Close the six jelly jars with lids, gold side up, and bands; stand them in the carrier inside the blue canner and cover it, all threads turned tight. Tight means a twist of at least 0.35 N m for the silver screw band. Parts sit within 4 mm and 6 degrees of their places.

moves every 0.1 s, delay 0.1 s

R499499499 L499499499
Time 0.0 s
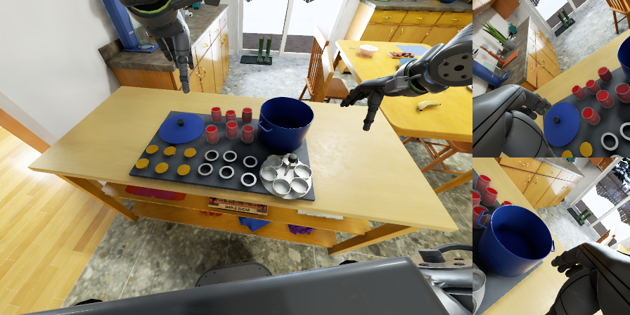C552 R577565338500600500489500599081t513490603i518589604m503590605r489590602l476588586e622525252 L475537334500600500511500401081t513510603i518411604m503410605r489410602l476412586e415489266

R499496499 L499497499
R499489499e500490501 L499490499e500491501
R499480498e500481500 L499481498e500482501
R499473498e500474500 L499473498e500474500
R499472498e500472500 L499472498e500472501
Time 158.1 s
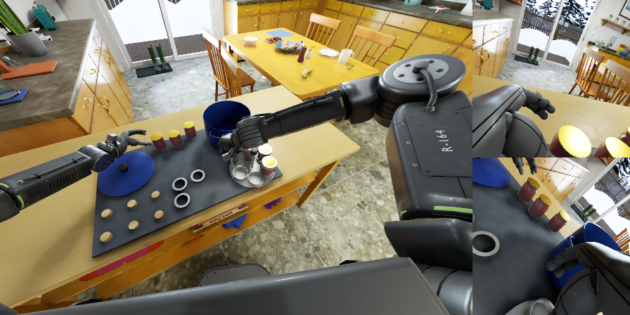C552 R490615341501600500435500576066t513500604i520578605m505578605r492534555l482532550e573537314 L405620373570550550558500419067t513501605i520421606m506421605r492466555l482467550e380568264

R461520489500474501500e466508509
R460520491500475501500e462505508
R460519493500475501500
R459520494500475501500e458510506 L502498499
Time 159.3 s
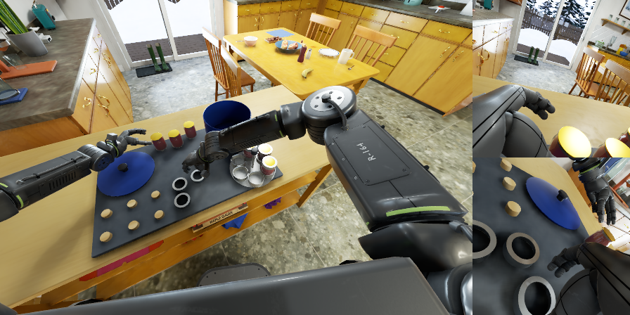C552 R461632337500600500406500533066t513500604i520578605m505578605r492534555l482532550e548552319 L405619373571550550558500418067t513501605i520421606m506421605r492466555l482467550e380567264

hold
R502505499 L504503500
R502511499t500503500i500495500m500497500e501514499 L506508501
R503516499t500506500i500493500m500492500 L512518505
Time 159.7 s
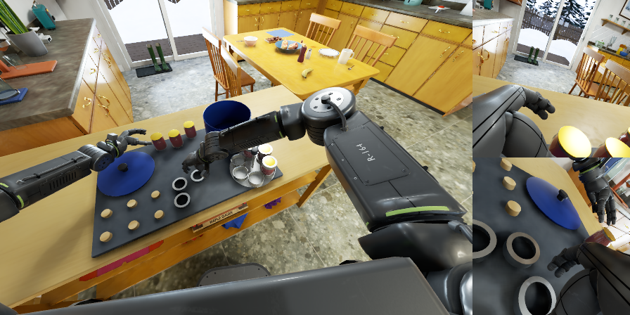C552 R461633337500600500406500534065t513500604i520578605m505578605r492534555l482532550e548554319 L405620373571550550558500418067t513501605i520421606m506421605r492466555l482467550e380568265

R502516499i500493500m500490500 L516527508
R502511499t500506500i500494500m500495500 L518531510
R501506499t500505500i500496500m500496500 L517531510t500498500i500501500m500503500
Rt500509500i499496500 L514524508t500492500i500507500m500508500
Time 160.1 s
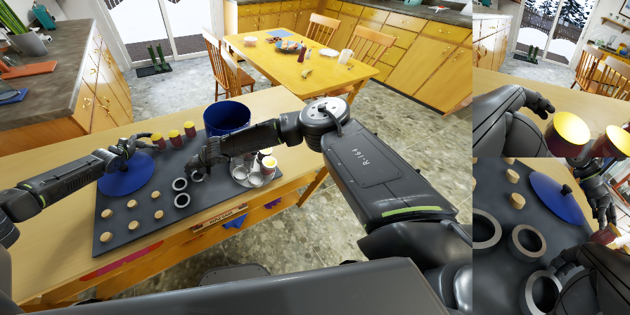C552 R461638337500600500406500534053t513505604i520571605m505571605r492534555l482532550e548558318 L410629376571550550558500418067t513500605i520421606m506422605r492466555l482467550e385575268

Rt501517499i499492500m500493499r500500498l500501498 L511517505t500489500i500510500m500511500
Rt502524497i499489500m500489498l501500498 Li500509500m500505500
Ri499488499r500500497 Lt500496500i500503500m499500500
Rt502524496i499486498m500487497l501500498 Lt500501500i500499500m500501500
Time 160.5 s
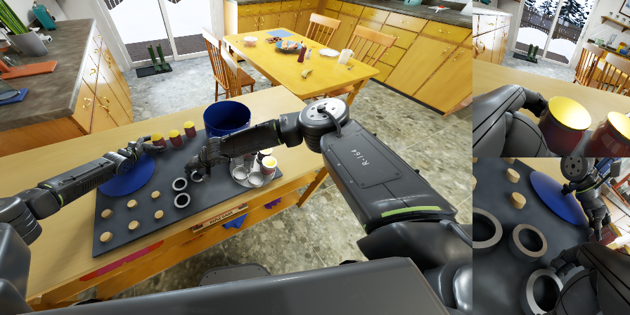C552 R461638337500600500406500534050t513508604i520570605m505570605r492534553l483533548e548558318 L412634378571550550558500418050t513492605i520429606m506428605r492466555l482467550e388579271

Rr500500498l500500498 L502500499t500492499i499503499m500506499r500500499l500500499
Ri499487499r500500498l500500498 Lt501483498i499508499m500510498r500500497l500500498
Lt501477497i499511499m500512498
Rt501524497m500489498r500500498l500500498 Lt501479497l501500498
Rt501522497i498488499m500490498r500500498 Lt501477496i499512499m499514498r500500498l501499498
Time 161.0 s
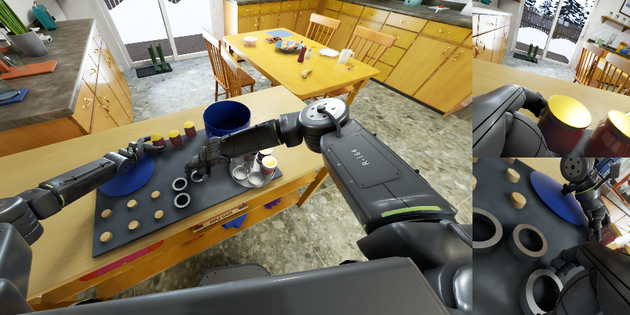C552 R461638337500600500406500534050t513507604i521570605m505569605r492534550l483533545e548558318 L412634378571550550558500418047t513490605i520430605m506430605r492466553l482467548e388579271

R501499499t501520498i498490499m500491499 Lt501478496m499513498r500500498
R502493499t501519498r499501498l500501499 Lt501479496i499511499r500500498l500500498
R504486499500498500500t501518498i499491499m500492498 Lt501480497m500512498r500500498l500500498
R508476498500493500500m500492498e512485501 L503494498t501481497i499510499m500511498r500500498
R513470497500486500500t501519498i499490499m500491498r500501499l500501499e518486501 L505489495t501483497i500509499m500510498r500500498l500500498e497506491
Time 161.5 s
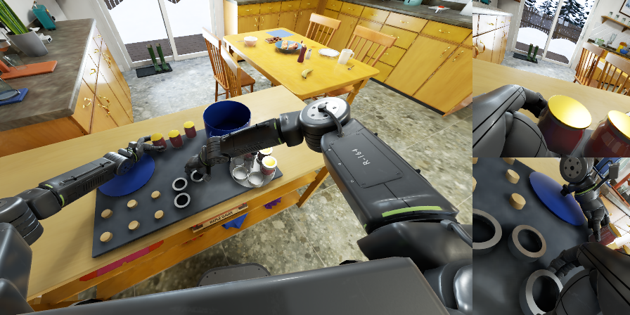C552 R462636337500600500406500533050t513507604i520570605m505569605r491534548l482534544e550556318 L412634378571550550558500418047t513490605i520430605m505430605r492466550l482466545e388579271

R516468496500480500500t502523497i499488499m500489498e522490500 L512483485500501500500t501484498i500508500e492514477
R517469494500476500500t502524497i499487499r500501499 L520479473501503500500t502485498i500507500m500509498r499499498l500499499e488519465
R518471494500474500500r500501499l500501500 L528479459501508500500l500499499e484512460
R518472494500473500500 L535482449501512500500t502486499m500508499e482501462
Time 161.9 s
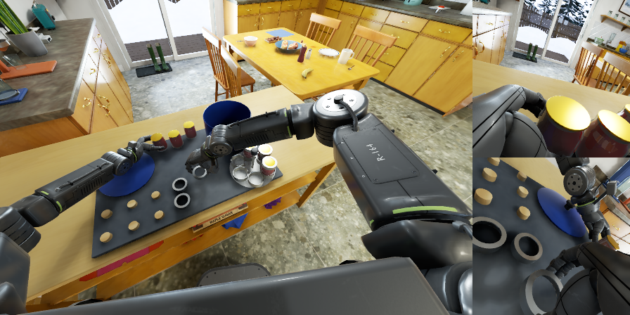C552 R466626336500600500401500514050t513507604i520570605m505569605r492535547l482534543e557553318 L416630373571550549557499418048t512491604i520431605m505430605r492466548l482466544e385583261

R519474495500472501500 L540487443501516500500r500499499l500499499
R519474495500472501500 L546491441500519500500
R519475495500472501500 L551493444500520499500t503483498m499509498r500499500
R519475495500473500500 L557493449500521499500t503482497i499507499r500499500
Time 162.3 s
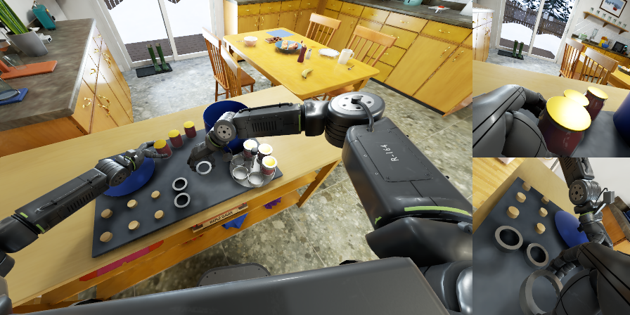C552 R471619335500600500401500485050t513507604i521570605m505569605r492536547l482535543e563555318 L427626357578551537543500410048t512491605i520431606m505431605r492465547l482465543e379580252

R519474495500473500500 L564494459500521499500
R519475495500473500500 L570494469500521499500
R520474495500473500500 L575494478500521499500t502483498
R520474495500474500500e499490501 L577494482500520500500t502484498
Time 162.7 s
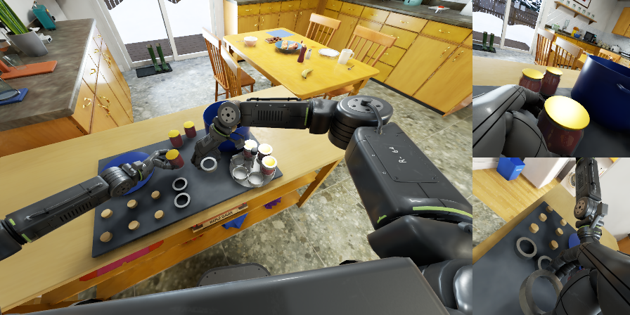C552 R477611333500600501409500458050t513507604i521570605m505569605r492536547l482535543e565555317 L446625345584550520523500403047t513491604i520431605m504431605r492464547l482465542e379578254

R519475496500479500500e500486501 L576494482500519500500t501486499i500506500m501508499
R516478496500486500500e503485500 L575494480500518500500t501487499m501507499e511503523
R511484496500492500500 L568494477500514500500e519523518
R507491497 L559495476t502485498m500508498e519531507
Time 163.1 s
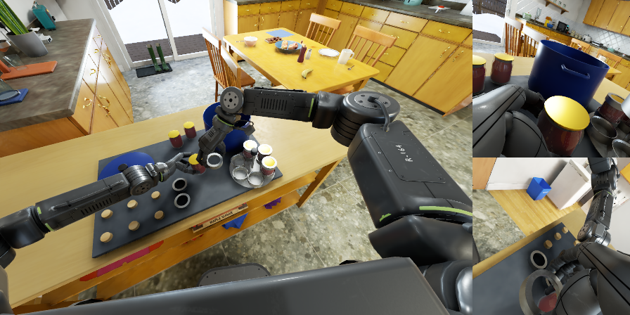C552 R482604332499600500421500439050t513507604i521570605m505569605r492536547l482535543e566552317 L468624338587550503503500400048t512491604i520431605m505430605r492464547l482465542e384581262

L544496479t502483498i500507499m500509498e517533498
L530496483t502482498e514526496
Le509516497
L509498494t502483498
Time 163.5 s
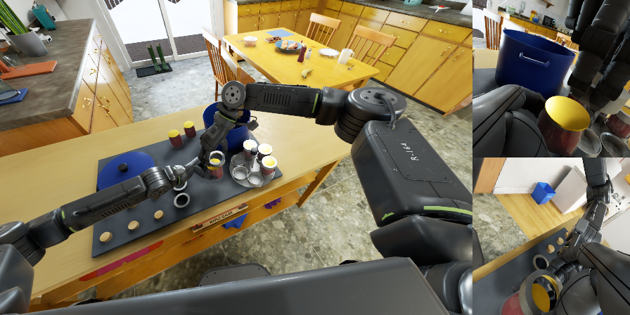C552 R483602332499600500422500437050t513507604i521570605m505569605r492536547l482535543e566551317 L482622332586550498498500400048t512491604i520431605m505431605r492464547l482465542e388590261

hold
Lt502485498i499506500m500508498
hold
hold
